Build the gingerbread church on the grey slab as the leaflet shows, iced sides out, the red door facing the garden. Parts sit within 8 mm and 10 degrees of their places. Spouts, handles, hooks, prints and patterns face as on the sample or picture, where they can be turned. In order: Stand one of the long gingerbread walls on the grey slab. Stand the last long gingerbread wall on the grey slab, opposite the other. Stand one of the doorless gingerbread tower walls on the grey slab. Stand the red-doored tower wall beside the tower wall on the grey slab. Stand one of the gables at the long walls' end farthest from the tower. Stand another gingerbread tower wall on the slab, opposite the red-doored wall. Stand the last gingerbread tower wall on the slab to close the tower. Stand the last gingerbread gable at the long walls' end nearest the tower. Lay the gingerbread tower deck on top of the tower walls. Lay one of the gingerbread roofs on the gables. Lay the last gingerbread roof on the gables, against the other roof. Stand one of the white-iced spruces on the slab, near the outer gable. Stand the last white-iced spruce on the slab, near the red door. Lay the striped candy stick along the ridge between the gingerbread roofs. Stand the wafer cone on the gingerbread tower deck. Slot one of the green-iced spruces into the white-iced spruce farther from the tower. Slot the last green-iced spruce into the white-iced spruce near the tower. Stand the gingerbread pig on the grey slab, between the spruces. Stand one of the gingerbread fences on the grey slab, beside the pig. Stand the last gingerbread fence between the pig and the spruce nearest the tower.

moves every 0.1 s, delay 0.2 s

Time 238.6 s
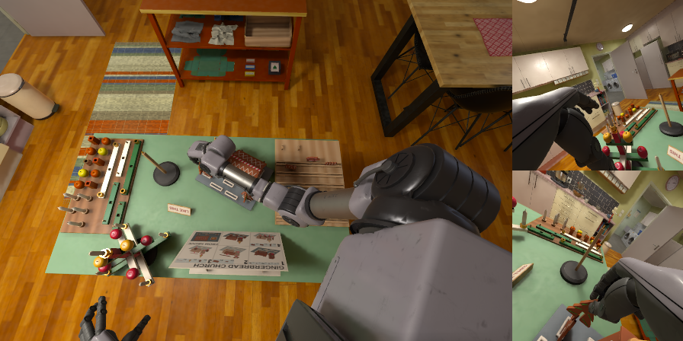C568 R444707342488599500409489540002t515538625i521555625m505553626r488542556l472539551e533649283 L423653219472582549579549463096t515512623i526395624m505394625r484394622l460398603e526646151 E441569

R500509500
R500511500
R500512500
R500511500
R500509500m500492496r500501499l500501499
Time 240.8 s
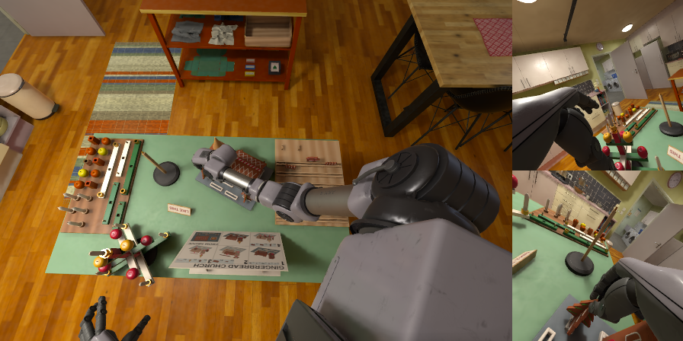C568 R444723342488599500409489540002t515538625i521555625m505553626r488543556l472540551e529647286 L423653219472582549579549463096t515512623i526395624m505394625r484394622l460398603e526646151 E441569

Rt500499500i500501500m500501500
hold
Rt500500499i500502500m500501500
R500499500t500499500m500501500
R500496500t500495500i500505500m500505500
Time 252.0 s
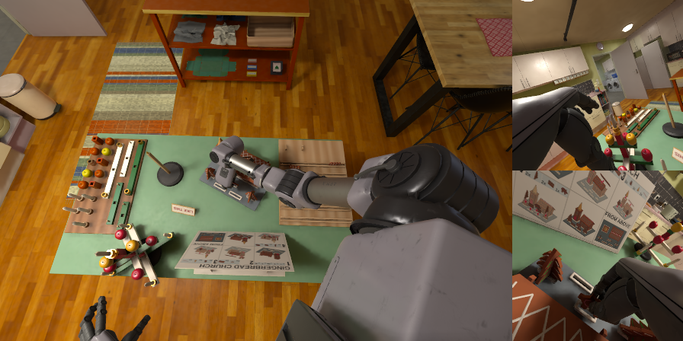C569 R474732325508599514453516413002t515539624i521555626m505555625r488543556l472540550e528645290 L418652216473582550578549461096t515512623i526395624m505394625r484394622l460398603e519645146 E441569

R499502502496501499500
R499503501497501499500
R499503500
R500504500
R501506500
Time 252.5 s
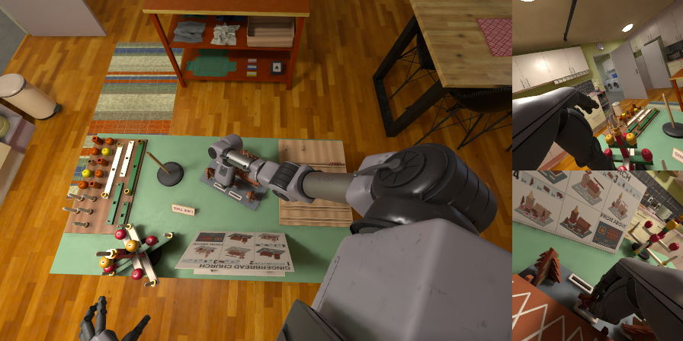C569 R474733325511599507451511414002t515539624i521555626m505555625r488543556l472540550e524641295 L418652216473582550578549461096t515512623i526395624m505394625r484394622l460398603e519645146 E441569

R500506500
R500506500
R500505500i499492496
R500504500
hold
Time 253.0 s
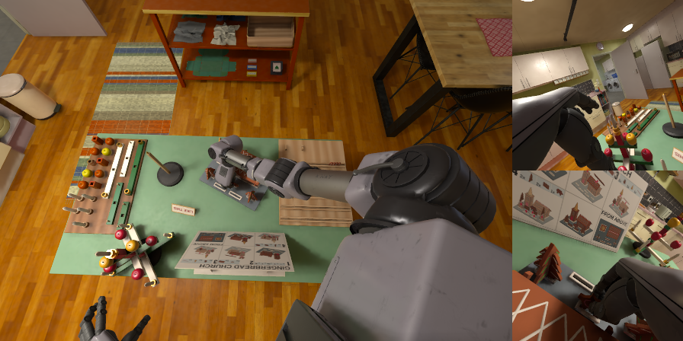C569 R474736325511599507451511414002t515539624i521555626m505555625r488543556l472540550e521639297 L418652216473582550578549461096t515512623i526395624m505394625r484394622l460398603e519645146 E441569

R500501500
hold
hold
hold
hold
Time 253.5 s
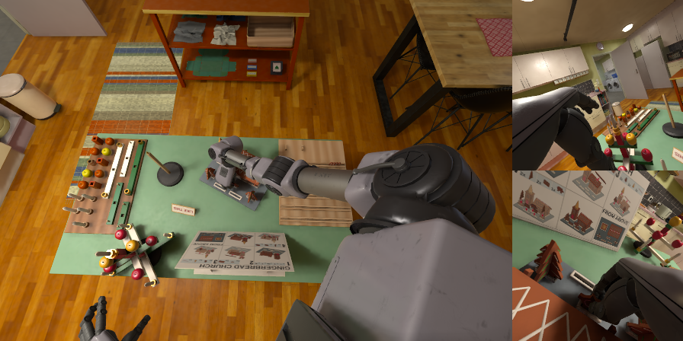C569 R474737326511599507451511414002t515538624i521555625m505555625r488543556l472540550e519638298 L418652216473582550578549461096t515512623i526395624m505394625r484394622l460398603e519645146 E441569

hold
R500500499
hold
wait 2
R500501499503500499500t501505498i500496499m500498499
R500501500505500497500t500501500i500500501m500499500
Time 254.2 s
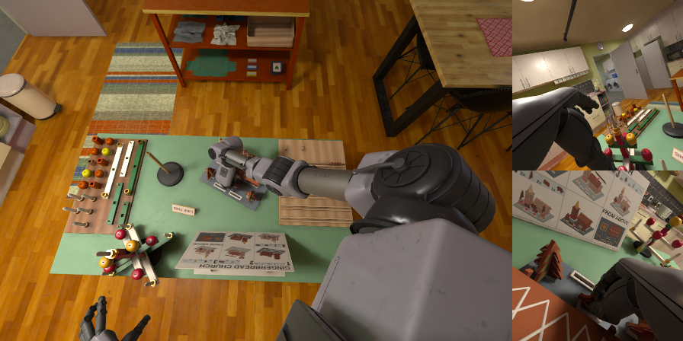C569 R474737325511599507451511414002t515538624i521555625m505555625r488543556l472540550e519639297 L418652216473582550578549461096t515512623i526395624m505394625r484394622l460398603e519645146 E441569

R501501500506500496500t500499500i500501500m500501500
R500500501506500497500
R500500500504500498500t500499500i500501499m500501500
R500500500t500501500i500499500m500499500
R500499501t500498500i500502500m500503500
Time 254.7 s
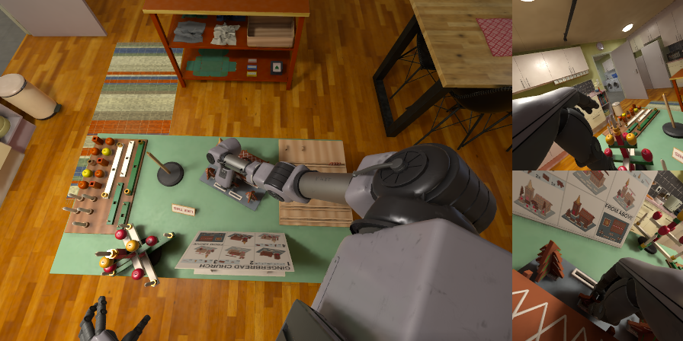C569 R474737326515598514452520415005t515536624i521557625m505556625r488543556l472540550e521641294 L418652216473582550578549461096t515512623i526395624m505394625r484394622l460398603e519645146 E441569

R500498501t500495500i500505500m500505500r500499502l500499502
R500495499t500495500m500505500r500498506l500499504
R499492499r500497507l500499505
R498486497t500499500r500498506l500499505
R497481497i500501500m500501500r500499504l500499504
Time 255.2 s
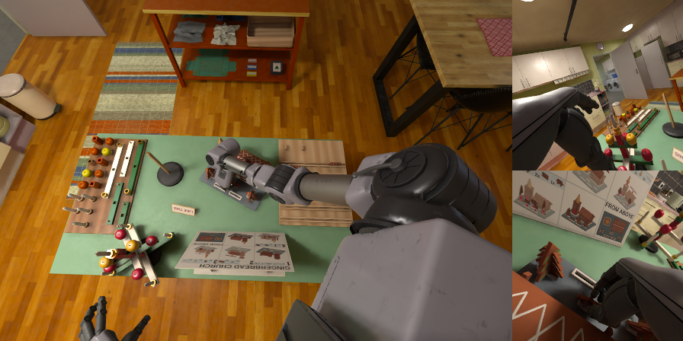C569 R474736326516597516452522415014t515532624i522561625m505561625r488542558l472540552e522642292 L418652216473582550578549461096t515512623i526395624m505394625r484394622l460398603e519645146 E441569

R500476496l500499504
R505474496r500500502
R517472497499499501500
R529471498498498503500t500498500i500502500m500502500
R540471501497497503500
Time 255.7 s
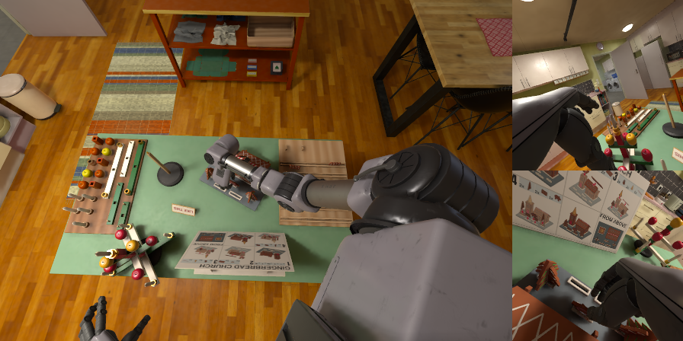C569 R474725324516597516452522415017t515531624i522562625m505562625r489540565l473538559e529646287 L418652216473582550578549461096t515512623i526395624m505394625r484394622l460398603e519645146 E441569

R546471503496496503500t500498500i500502500m500502500
R549474508496495503500
R552478512496495503500
R553484515495495504500
R553491516495494505500
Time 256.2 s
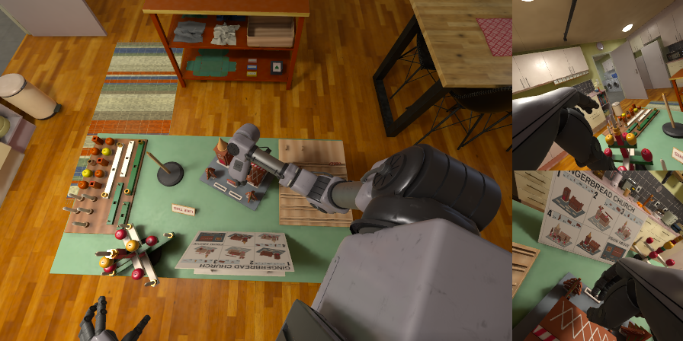C569 R493710324509599513456515412021t515529624i522565625m505565625r489540566l473538559e555650288 L418652216473582550578549461096t515512623i526395624m505394625r484394622l460398603e519645146 E441569

R553501519496494505500
R550511520497494505500
R543517520497494505500
R537520520497493505500
R528523520498492504500
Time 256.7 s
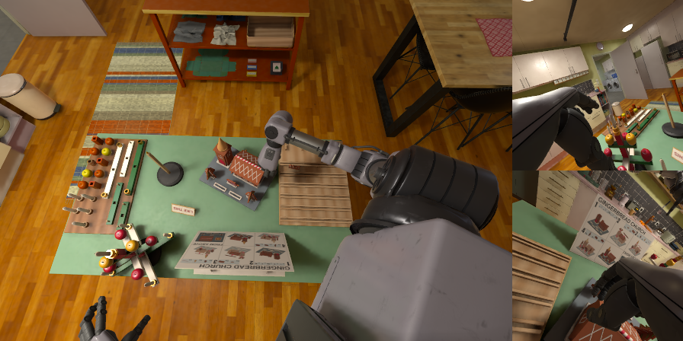C569 R520708332500600507465506407021t515529624i522565625m505565625r489540566l473538559e585638303 L418652216473582550578549461096t515512623i526395624m505394625r484394622l460398603e519645146 E441569

R520524519499492502500
R511519512499494501500
R506513507499495500500
R503506503
hold
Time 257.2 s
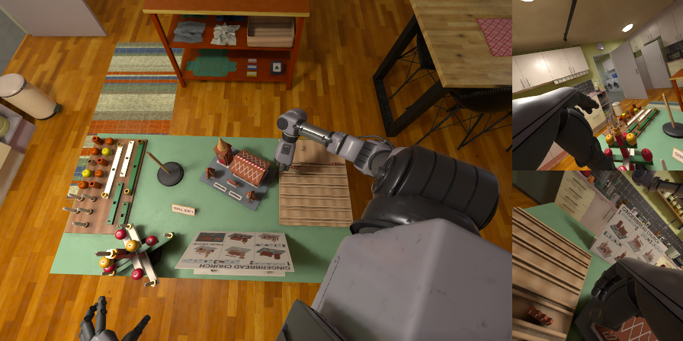C569 R534719341493600502477501403021t515529624i522565625m505565625r489540566l473538559e584636308 L418652216473582550578549461096t515512623i526395624m505394625r484394622l460398603e519645146 E441569

hold
B499500500
R500500500 B494497501
B488494501
B486493501
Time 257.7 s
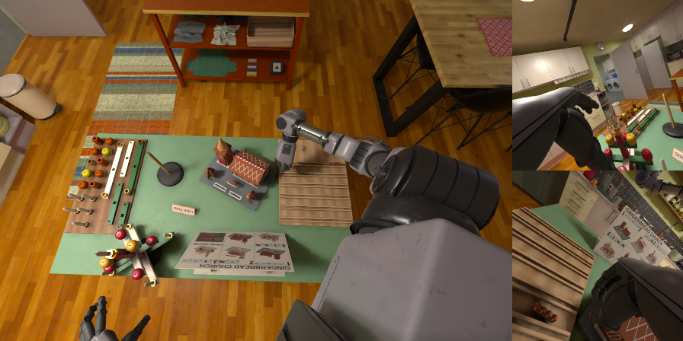C569 R534721342494600502479501402021t515529624i522565625m505565625r489540566l473538559e582637308 L418652216473582550578549461096t515512623i526395624m505394625r484394622l460398603e519645146 E441569

hold
hold
hold
hold
hold
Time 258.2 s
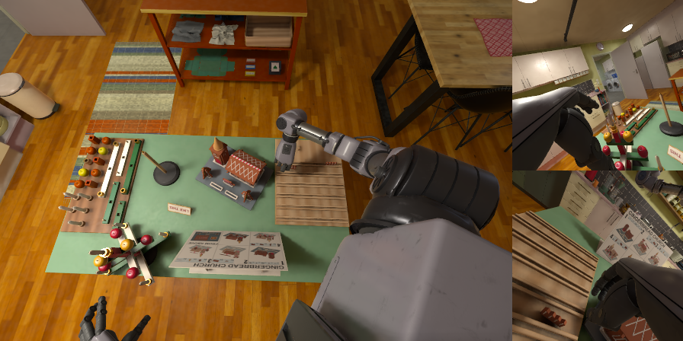C568 R536721347493600502481501402021t515529624i522565625m505565625r489540566l473538559e584637314 L423652219472582549579549463096t515512623i526395624m505394625r484394622l460398603e526646151 E441569

hold
Rt500501500
R503503501
R507507503500499501500t501506499i500498500m500498499r500500499l500500499
R514513506501498503500t500502500i500499500m500499500r500501500l500499500
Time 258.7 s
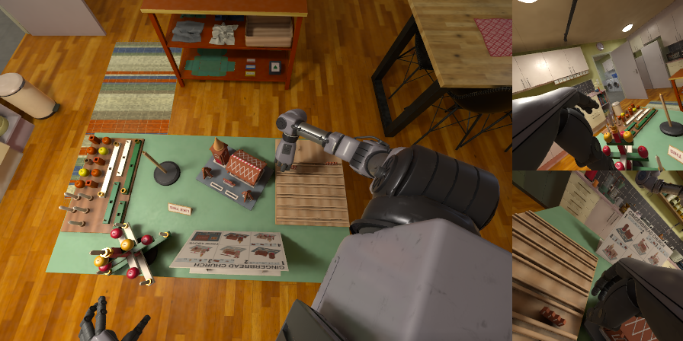C568 R536721347494600502481501402021t515529624i522565625m505565625r489540566l473538559e584637314 L423653219472582549579549463096t515512623i526395624m505394625r484394622l460398603e526646151 E441569

R521517509501497504500t500502500m500499500
R523518511501498504500t500505498i500498499m500497499r500500499l500500499
R518517511500499504500t500499500i500499500m500500501r500499500l500501500
R511514508m500499500
R503509503t500494502i500502501m500503501r500500501l500500501
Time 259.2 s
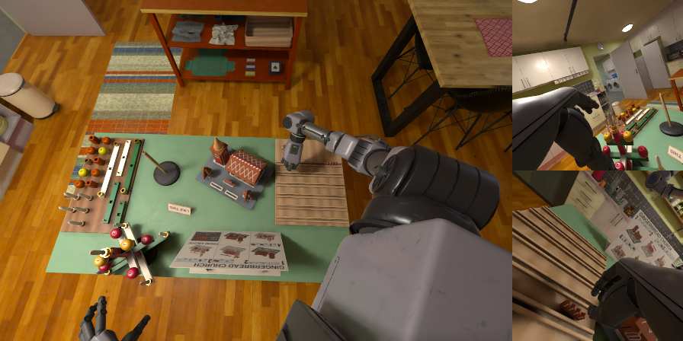C568 R545729351488599503484501401013t515535623i522563625m505562624r489540565l473538559e583637316 L423653219472582549579549463096t515512623i526395624m505394625r484394622l460398603e526646151 E441569

R500504500t500496501i500502500m500502500
hold
hold
hold
hold
R500505500501501500500
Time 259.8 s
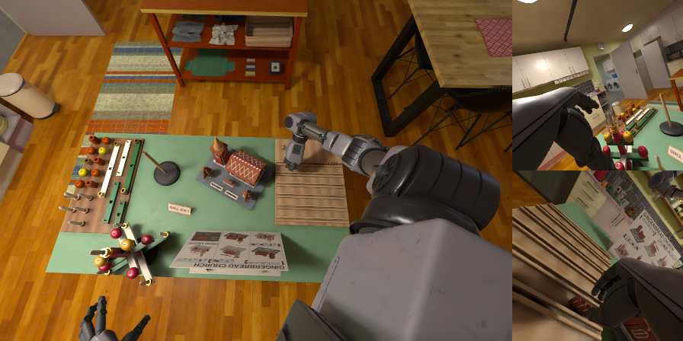C568 R546732352487599502485500401021t515529625i522565625m505565625r489540566l473538560e579637317 L423653219472582549579549463096t515512623i526395624m505394625r484394622l460398603e526646151 E441569

R500510499t500502500i500499500m500498500
R500515499500501500500t500505499
R500515500500501500500t501509498i500497500m500497499r500500498l500500498
R500513500t500503500i500498500m500497500r500500499l500499500
R500510500t500503500i500496500m500495500
Ri500496500r500500501l500500501
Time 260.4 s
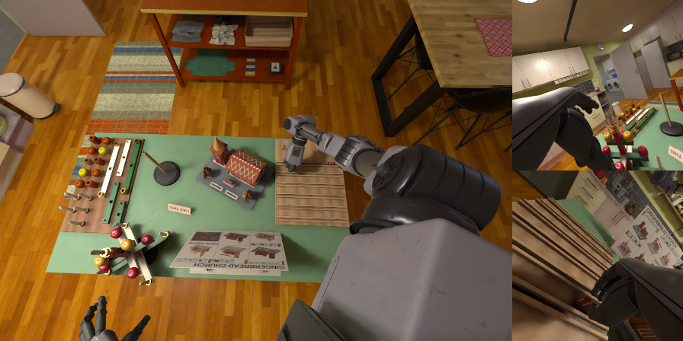C568 R547737352486599503483500401015t515534624i522563625m505563625r489540566l473538559e573638317 L423652219472582549579549463096t515512623i526395624m505394625r484394622l460398603e526646151 E441569

Rt500503500i500496500m500495500
Rt500503500i500495500m500495500
Rt500503500i500495500m500495500
Rt500499500i500495500m500499500
Rt500503499i500499499m500499499
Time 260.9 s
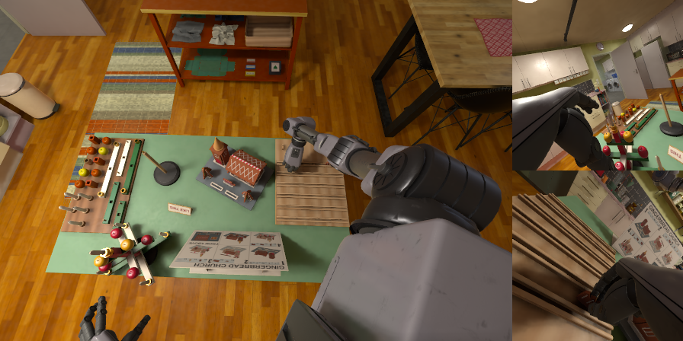C568 R547740352487599503483501401005t515537624i521558625m505556626r489540566l473538560e570639318 L423653219472582549579549463096t515512623i526395624m505394625r484394622l460398603e526646151 E441569

R500497500t501509497i500498498m500497498r500500498l500500498
R500493500t501514495i500497498m500495497r500500497
R501487500t501512496i500495498l500500497
R500482500m500495497r500500497
R497472499500501501500t501510497r500500497l500500498
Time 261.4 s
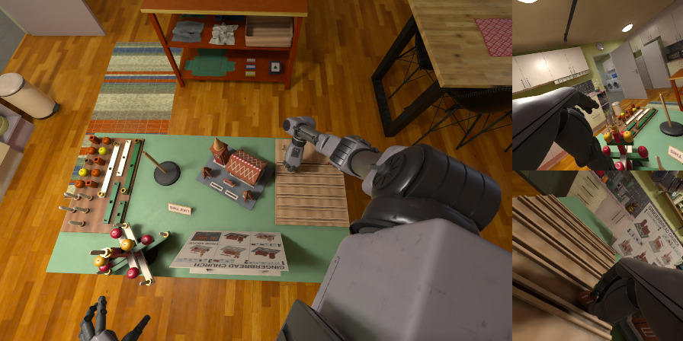C568 R547739352487599503483501401003t515538624i521557625m505555625r489540564l473538558e572639317 L423653219472582549579549463096t515512623i526395624m505394625r484394622l460398603e526646151 E441569

R492464496499502501500l500500498
R486457489497502501500m500495498r500500497l500500498
R481456483495501501500
R476459481r500501497l500501498
R471464482497500500500
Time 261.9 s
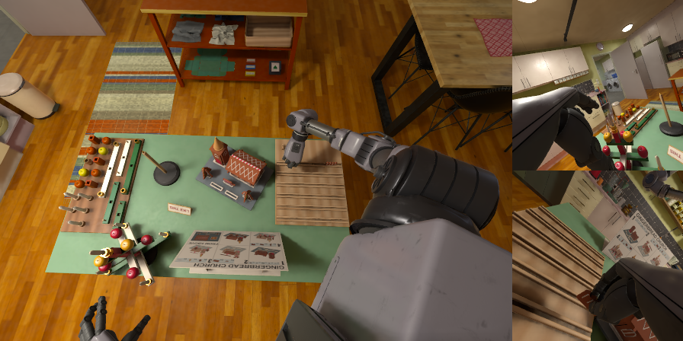C568 R543723350486599502481500402002t515539624i521557625m505555625r489540560l473538555e589633317 L423653219472582549579549463096t515512623i526395624m505394625r484394622l460398603e525646151 E441569

R464470484
R456474485r500501499l500501498
R455480483
R454485479500502501500
R453494478500505501500r500501499l500501499
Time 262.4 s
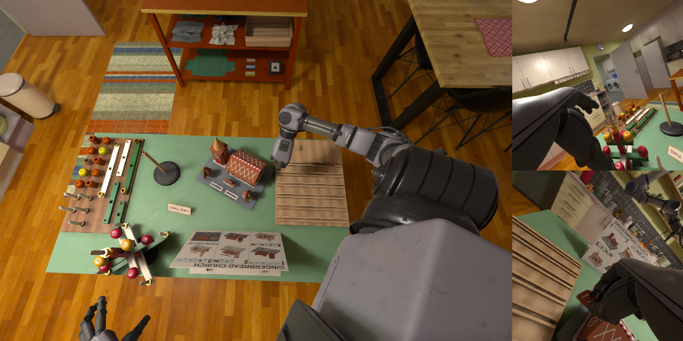C568 R527705341486599499481496402002t515539624i521557625m505555625r488541557l473539552e592631317 L423653219472582549579549463096t515512623i526395624m505394625r484394622l460398603e526646151 E441569

R452502478499508501500
R450509479499510501500
R452513480499510500500
R454517480499510500500
R457520481499509500500
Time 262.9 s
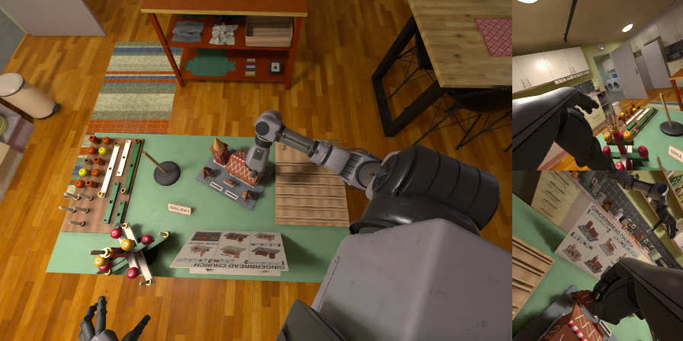C568 R502703330485599499471495404002t515539624i521557625m505555625r488543556l472540551e576644306 L423653219472582549579549463096t515512623i526395624m505394625r484394622l460398603e526646151 E441569

R463527485499507500500
R469534489499506501500
R474541489499504502500
R481543490499502502500
R487539491
